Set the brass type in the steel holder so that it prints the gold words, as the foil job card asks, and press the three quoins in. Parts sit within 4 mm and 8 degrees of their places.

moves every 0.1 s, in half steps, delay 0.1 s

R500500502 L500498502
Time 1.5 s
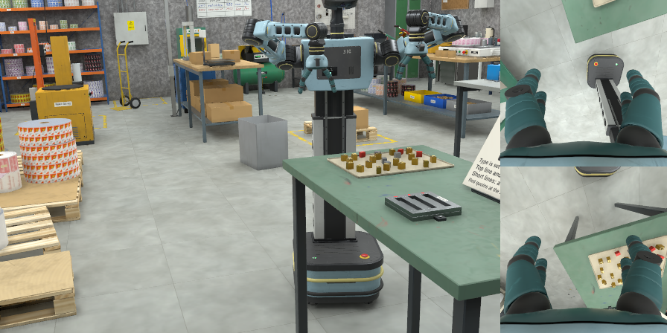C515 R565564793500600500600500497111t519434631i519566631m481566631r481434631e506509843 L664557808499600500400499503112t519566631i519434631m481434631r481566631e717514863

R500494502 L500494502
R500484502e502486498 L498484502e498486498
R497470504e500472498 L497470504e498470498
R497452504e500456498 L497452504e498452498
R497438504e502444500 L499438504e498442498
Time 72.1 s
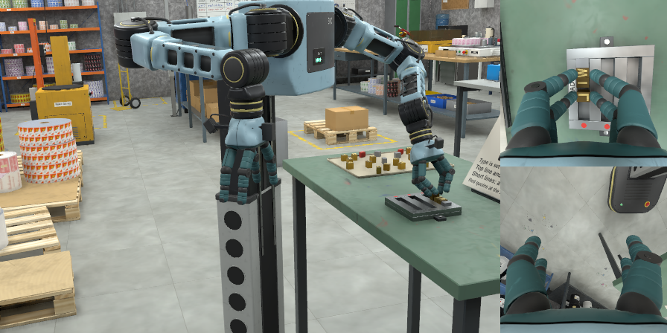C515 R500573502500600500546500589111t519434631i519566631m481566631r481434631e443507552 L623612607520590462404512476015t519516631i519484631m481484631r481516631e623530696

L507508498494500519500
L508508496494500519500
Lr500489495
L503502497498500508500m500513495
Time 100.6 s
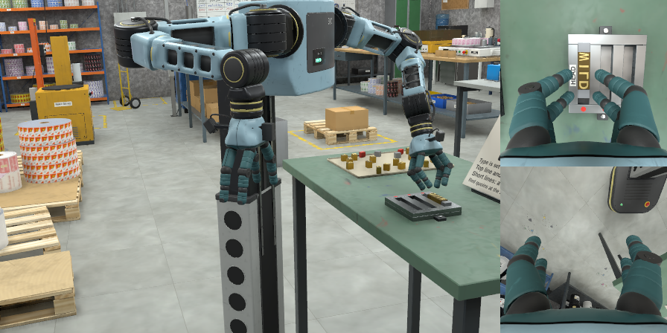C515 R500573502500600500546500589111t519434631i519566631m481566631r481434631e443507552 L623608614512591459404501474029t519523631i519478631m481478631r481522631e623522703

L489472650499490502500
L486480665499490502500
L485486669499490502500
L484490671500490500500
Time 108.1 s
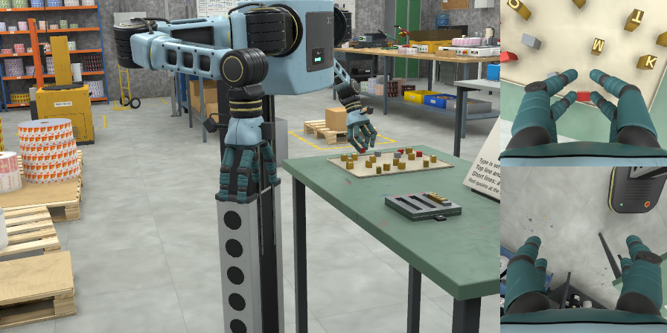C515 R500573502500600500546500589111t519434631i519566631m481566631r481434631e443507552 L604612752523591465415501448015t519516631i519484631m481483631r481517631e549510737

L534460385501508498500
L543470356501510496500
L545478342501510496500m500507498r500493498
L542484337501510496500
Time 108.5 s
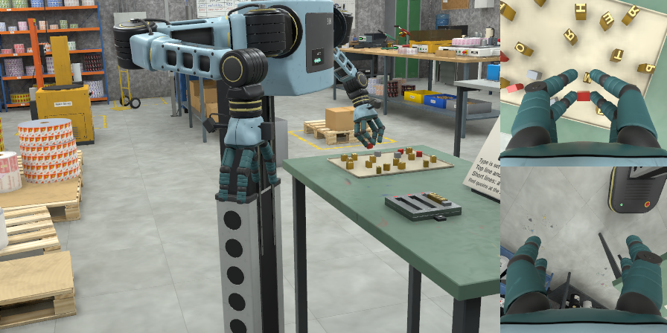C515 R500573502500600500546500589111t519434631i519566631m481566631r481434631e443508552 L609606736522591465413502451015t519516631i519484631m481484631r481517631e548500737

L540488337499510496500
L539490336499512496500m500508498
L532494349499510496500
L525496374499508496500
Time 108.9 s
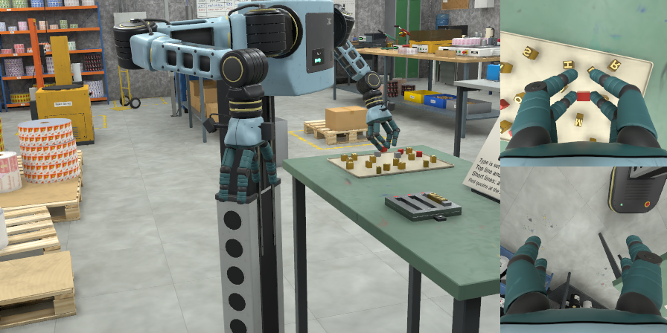C515 R500573502500600500546500589111t519434631i519566631m481566631r481434631e443507552 L615604711522591465410505456015t519516631i519484631m481484631r481517631e558493738

L518498397499506497500
L513498412499506497500r500492497e595478484
L509498411499506497500e575494488
L509498398499506497500
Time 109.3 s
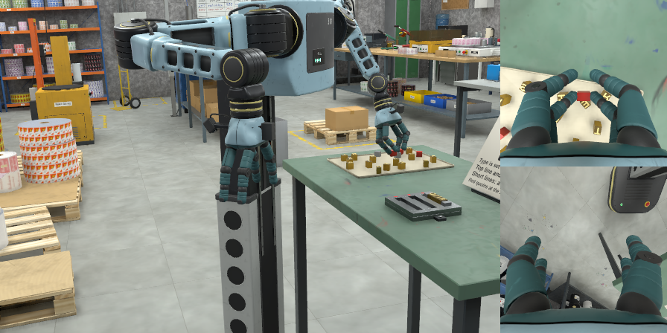C515 R500573502500600500546500589111t519434631i519566631m481566631r481434631e443507552 L618603697522591465409506459015t519516631i519484631m481484631r481517631e574487736

L513498385499506497500m500508497r500492497
L515498371499506496500r500491497
L517500359502508494500
L514500347502510492500m500509497
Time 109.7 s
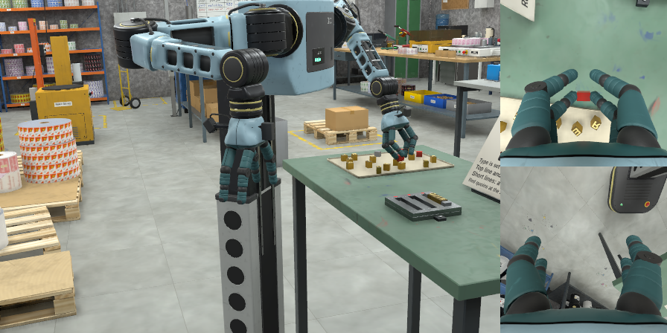C515 R500573502500600500546500589111t519434631i519566631m481566631r481434631e443507552 L620603676521591463407506463015t519516631i519484631m481484631r481516631e579494737

L512500340502510492500
L509502337502510492500
L505504336500510494500
L499506334500510494500
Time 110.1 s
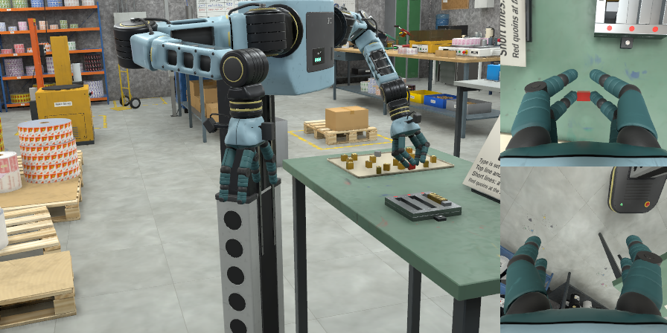C515 R500573502500600500546500589111t519434631i519566631m481566631r481434631e443507552 L622604652522591463405510469015t519516631i519484631m481484631r481516631e594507733

L495510333499508496500m500509496r500490497
L493512347499508496500e612558369
L492516372e586546380
L493514410
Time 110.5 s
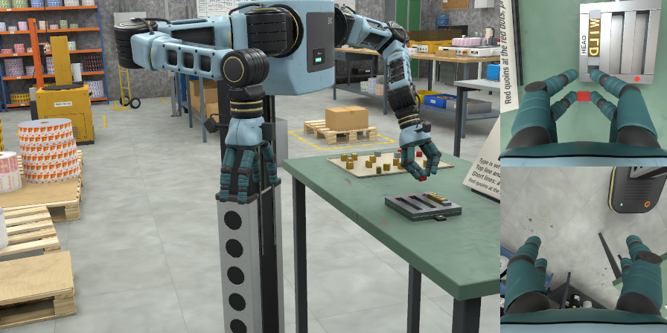C515 R500573502500600500546500589111t519434631i519566631m481566631r481434631e443507552 L622606626522590463404512473015t519516631i519484631m481484631r481516631e616517715

L495510450m500510497
hold
hold
Lr500490496
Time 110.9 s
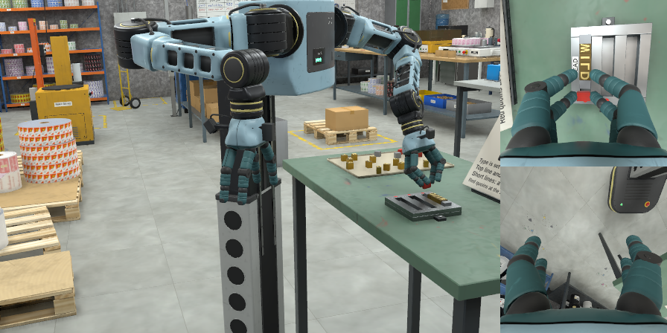C515 R500573502500600500546500589111t519434631i519566631m481566631r481434631e443507552 L621608618522590463404513474015t519516631i519484631m481484631r481516631e623521704

hold
hold
Lr500490496
hold
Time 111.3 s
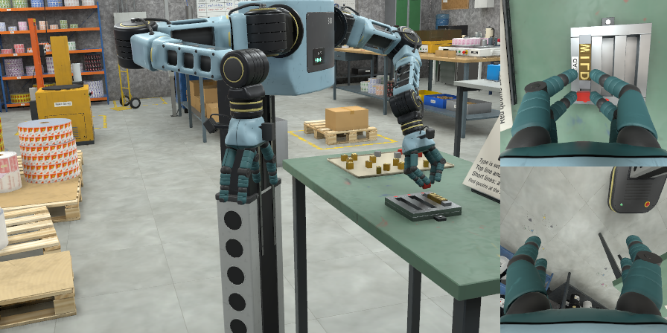C515 R500573502500600500546500589111t519434631i519566631m481566631r481434631e443507552 L621608618522590462404513474015t519516631i519484631m481484631r481516631e623521704

L499498504m500511496
Lr500489496
L499498504
hold
hold
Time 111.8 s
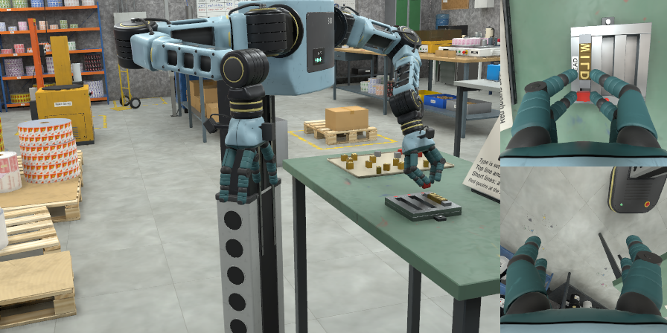C515 R500573502500600500546500589111t519434631i519566631m481566631r481434631e443507552 L621608618522590462404513474015t519516631i519484631m481484631r481516631e623521704

L497500501
L499504502m500512496
L499510502500498500500
L499514502r500489497
L499516502
L499516502
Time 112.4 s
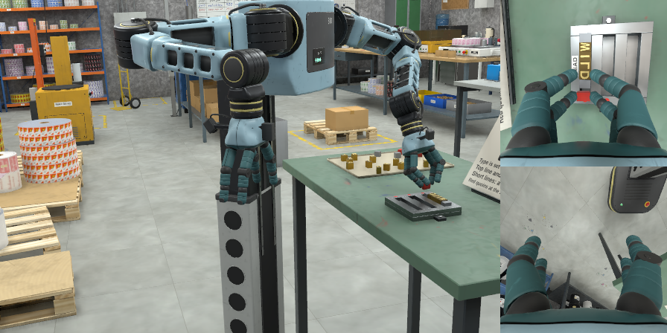C515 R500573502500600500546500589111t519434631i519566631m481566631r481434631e443507552 L621609618522590462404513474015t519516631i519484631m481484631r481516631e623522704

L500514500r500488496
L500514500
L499512502
L497510501m500512496
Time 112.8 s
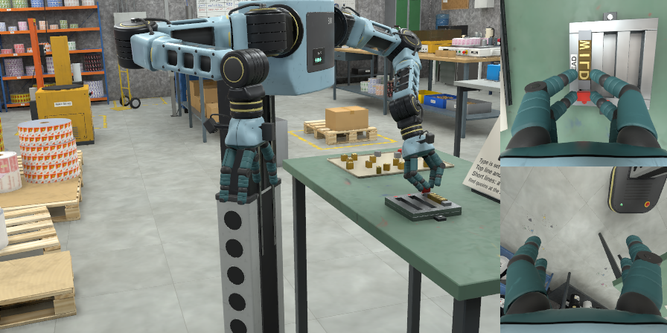C515 R500573502500600500546500589111t519434631i519566631m481566631r481434631e443507552 L621611618522590462404513474015t519516631i519484631m481484631r481516632e623523703

L496506501r500488495
L494504500499500502500
L497506501498500508500
L503506503498500514500r500488495
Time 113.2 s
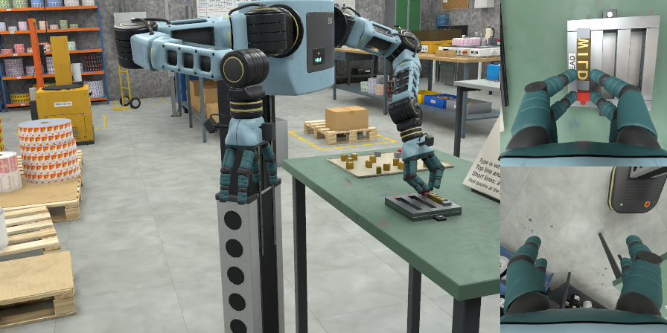C515 R500573502500600500546500589111t519434631i519566631m481566631r481434631e443507552 L621613618522590462404513474015t519516631i519484631m481484631r481516631e623524702

L505508504496500520500m500513495
L506506502494500519500
L504504501
hold
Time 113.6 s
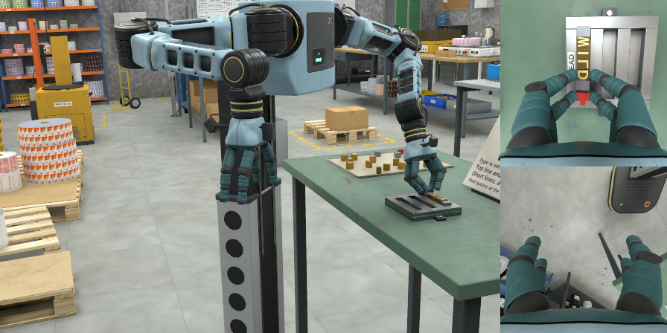C515 R500573502500600500546500589111t519434631i519566631m481566631r481434631e443507552 L621614618515591461404504473015t519516631i519484631m481483632r481515631e623523703

hold
hold
Lm500514495
Lm500514494
Lt500507500i500493500m500507495r500496497
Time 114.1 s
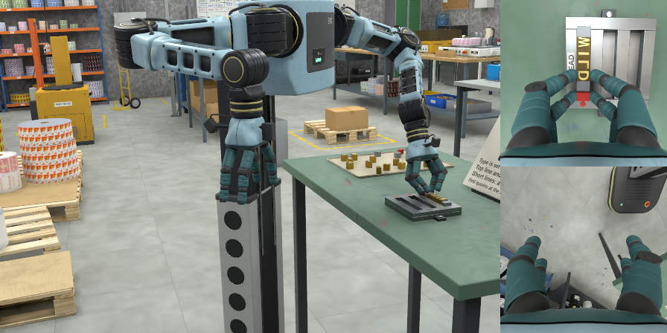C515 R500573502500600500546500589111t519434631i519566631m481566631r481434631e443507552 L622614618512591459404501473015t519516631i519484631m481484631r481516631e623522703

Lm500505496r500497497
Lm500504496r500498497
Lm500503498r500498498
Lm500502499r500499499
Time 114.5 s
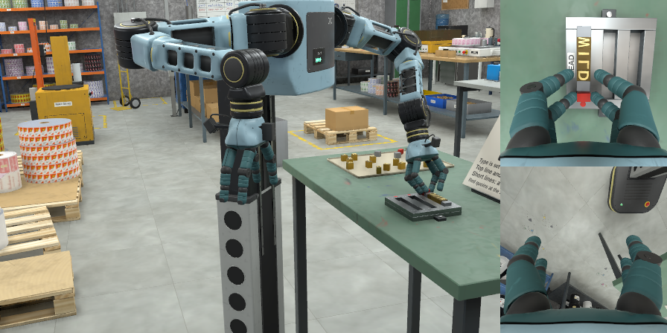C515 R500573502500600500546500589111t519434631i519566631m481566631r481434631e443507552 L622614618512591459404501473027t519522631i519478631m481484629r481517630e623522703

Lm500501499r500500499
Lm500499500
Lm500499500r500501500
Lm500498501r500502501
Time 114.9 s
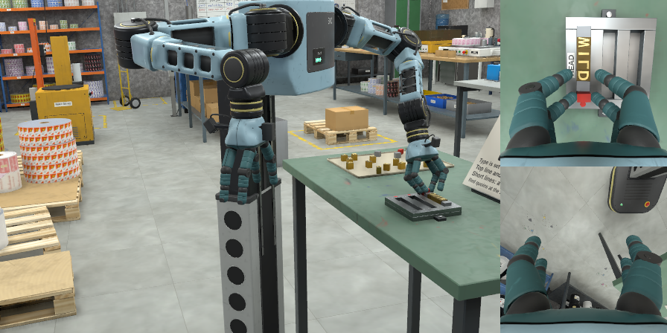C515 R500573502500600500546500589111t519434631i519566631m481566631r481434631e443507552 L622614618512591459404501473029t519523631i519477631m481483629r481518629e623522703

Lm500497501r500503502
Lm500496502r500503502
hold
hold
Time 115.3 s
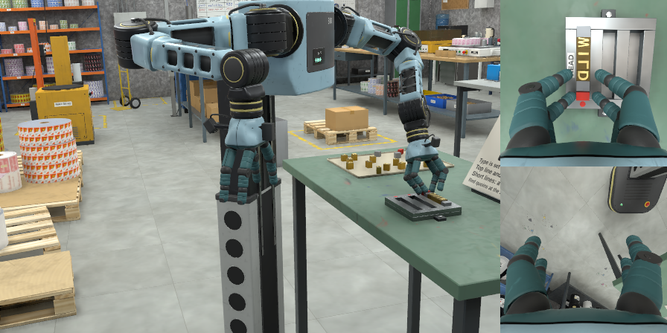C515 R500573502500600500546500589111t519434631i519566631m481566631r481434631e443507552 L621614618512591459404501473029t519523631i519477631m481480630r481521631e623522703

L499490502r500501500
L499478502m500499500
L499460502
L499448510500502500500
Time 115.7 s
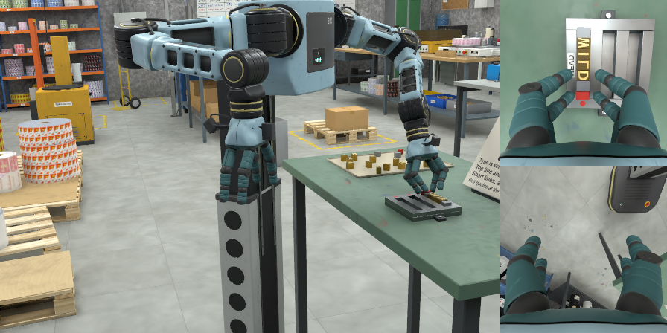C515 R500573502500600500546500589111t519434631i519566631m481566631r481434631e443507552 L621613618512591459404501473029t519523631i519477631m481478631r481522631e623522704

L497448551502510501500e473454559
L494454599502522501500
L491466636499530502500
L489476656499534502500
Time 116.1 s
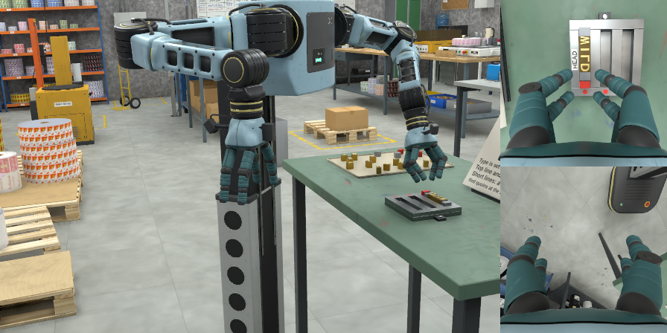C515 R500573502500600500546500589111t519434631i519566631m481566631r481434631e443507552 L621606622511591460403501476029t519523631i519477631m481478631r481523631e619516711

L487484662497536501500
L489488662497536501500
L489490662499536502500
L491492663500536500500
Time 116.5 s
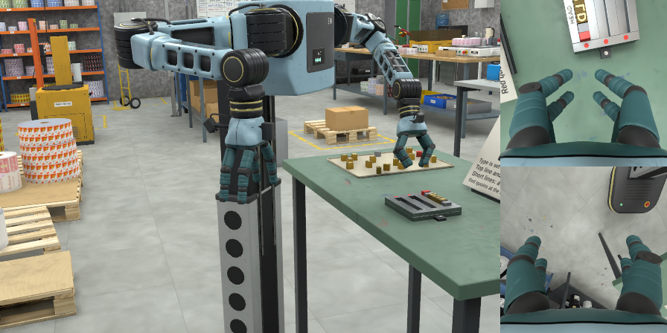C515 R500573502500600500546500589111t519434631i519566631m481566631r481434631e443507552 L620602649502591458400501496029t519523631i519477631m481478631r481523631e598509731

L491494665500538500500
L492496667500538500500
L492498667499538502500
L492500667499536502500
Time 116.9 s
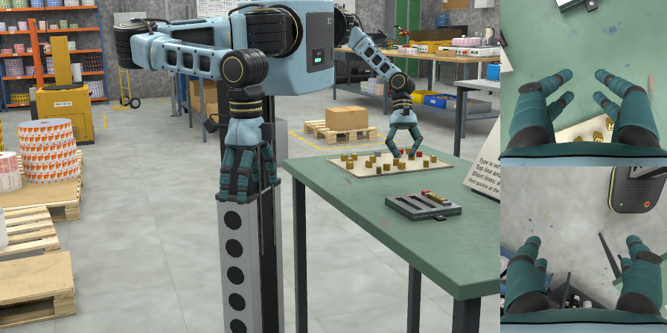C515 R500573502500600500546500589111t519434631i519566631m481566631r481434631e443507552 L618601674494591459401501516029t519523631i519477631m481478631r481523631e578504738

L492500667499536502500
L492502667500536500500e463502503
L492504667500536500500e474510502
L492506667500536500500
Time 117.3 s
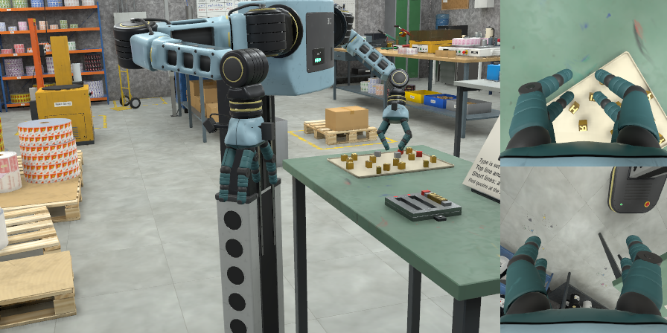C515 R500573502500600500546500589111t519434631i519566631m481566631r481434631e443507552 L616601700486591460406501534029t519523631i519477631m481478631r481523631e569502739

L492508667502536501500
L492508667502536501500
L492510665502536501500
L494514661502534501500
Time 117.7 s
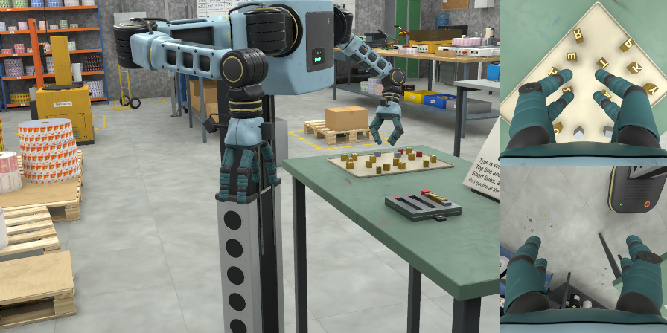C515 R500573502500600500546500589111t519434631i519566631m481566631r481434631e443507552 L615602726479590463415501552029t519523631i519477631m481478631r481523631e569504739

L495516643502526501500
L497518616
L497514577
L500508542504502499500
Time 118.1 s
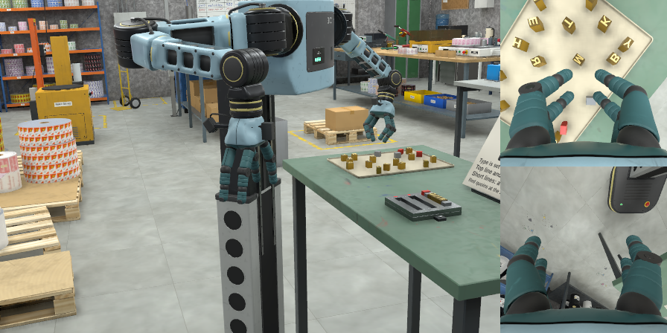C515 R500573502500600500546500589111t519434631i519566631m481566631r481434631e443507552 L614605749473590466423501564029t519523631i519477631m481478631r481523631e576508738

hold
hold
hold
hold
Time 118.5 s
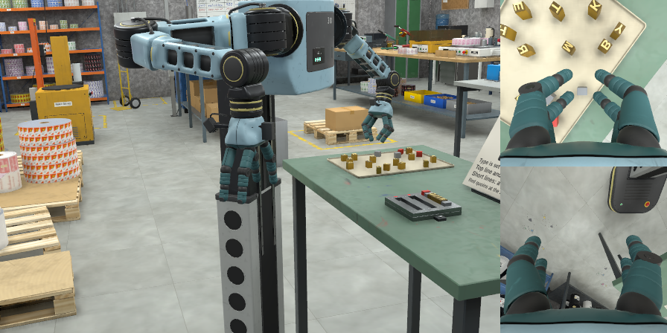C515 R500573502500600500546500589111t519434631i519566631m481566631r481434631e443507552 L613606754473591467424501565029t519523631i519477631m481478631r481523631e579509738

hold
hold
L501498496
hold
hold
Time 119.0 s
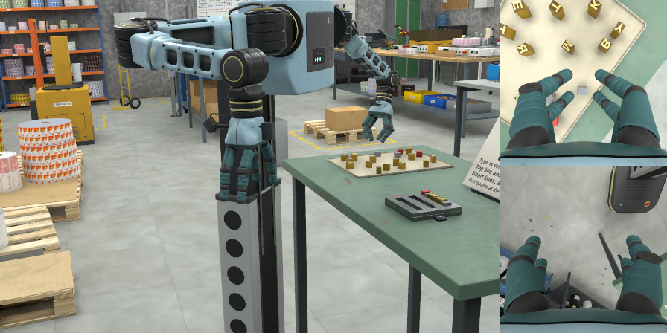C515 R500573502500600500546500589111t519434631i519566631m481566631r481434631e443507552 L614606754473591468424500565029t519523631i519477631m481478631r481523631e579509738

hold
hold
L501522496
L503540497
L506542500e573498481
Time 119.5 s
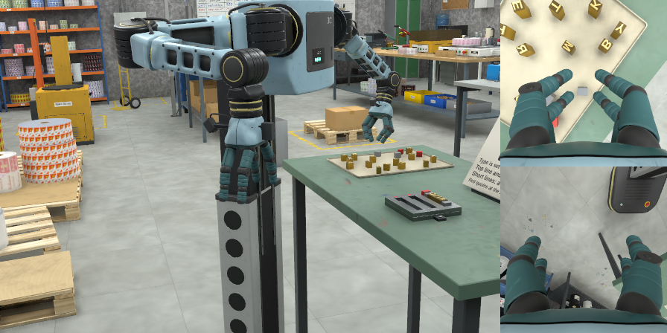C515 R500573502500600500546500589111t519434631i519566631m481566631r481434631e443507552 L614607754473591468424500565029t519523631i519477631m481478631r481523631e579509737

L504544499e591490472
L501542498
L497540495
L499530497
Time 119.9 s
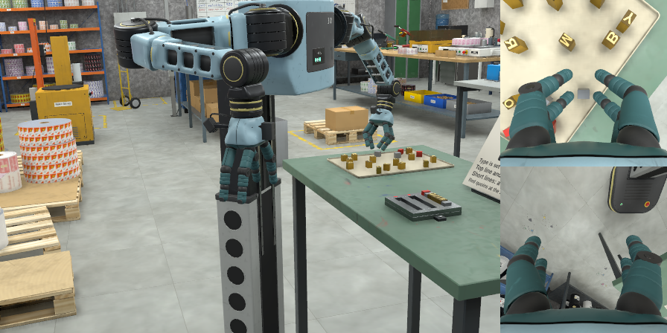C515 R500573502500600500546500589111t519434631i519566631m481566631r481434631e443507552 L614614754473591468424500565029t519523631i519477631m481478631r481523631e591509734

L498520499500500500500
hold
hold
Lt500496500i500504500m500503500r500496500
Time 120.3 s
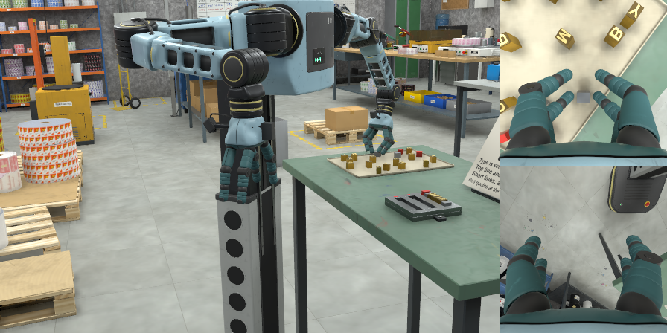C515 R500573502500600500546500589111t519434631i519566631m481566631r481434631e443507552 L614617754473591468424500565029t519523631i519477631m481478631r481523631e597511731

Lt500495500i500505500m500505500r500495500
Lt500495500i500505500r500495500
Lt500496500i500504500m500504500r500496500
Lt500495499i500508498m500507498r500492498
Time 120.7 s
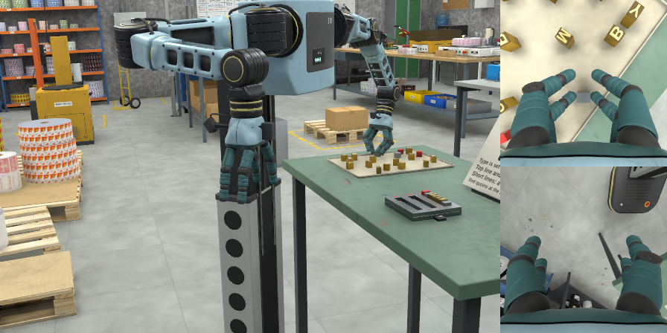C515 R500573502500600500546500589111t519434631i519566631m481566631r481434631e443507552 L614618754473591468424500565020t519518631i519481631m481481631r481519631e598511730

Lt500489496i500518493m500517494r500483493
Lt500500501i500500501m500502500r500499500
Lt500503502i500495502
Lt500505502r500499501
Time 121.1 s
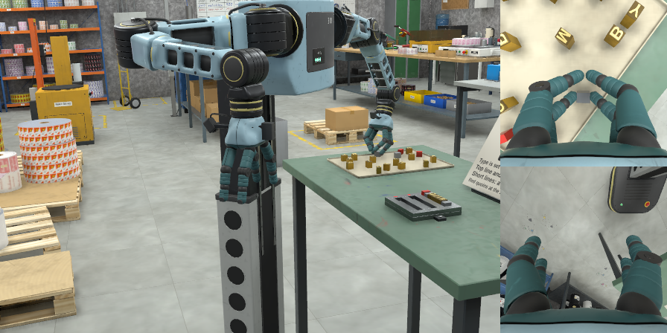C515 R500573502500600500546500589111t519434631i519566631m481566631r481434631e443507552 L614618754473591468424500565005t519512630i519491629m481483631r481517631e598511730

Lm500503500r500498500
Lr500497500
Lr500497499
hold
Lm500504499r500496499
L499490497
L499478497r500496499
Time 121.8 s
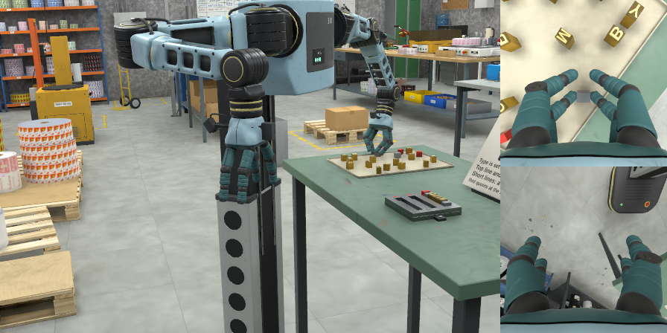C515 R500573502500600500546500589111t519434631i519566631m481566631r481434631e443507552 L614618754473591468424500565014t519515631i519485631m481483632r481517632e598511731

L499460497
L499444496m500505499r500495498
Re498500499 L502442461500492500500e433454527
L506450414500484500500m500505498
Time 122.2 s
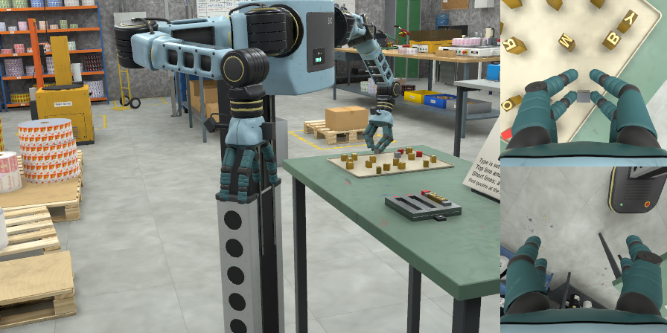C515 R500573502500600500546500589111t519434631i519566631m481566631r481434631e443507552 L614613753473591467424500565014t519515631i519485631m481483632r481517632e591508734

L511462371499478497500r500495498
L515470345499474497500r500494498
L514478335497472495500m500506498
L513482330497470497500
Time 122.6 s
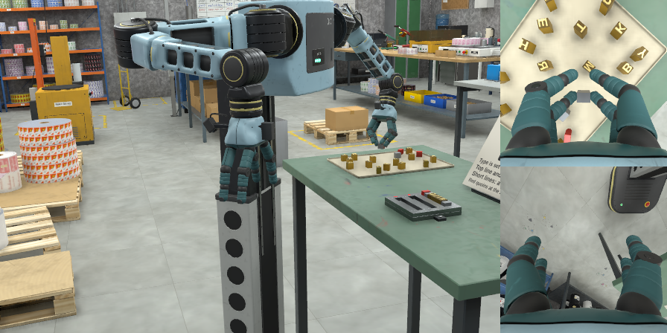C515 R500573502500600500546500589111t519434631i519566631m481566631r481434631e443507552 L615607738477591465418501557014t519515631i519485631m481483632r481517631e581500737

L509486329495468496500
L507490330495468496500
L503492329495468496500r500493498
L501494329497470497500m500507498
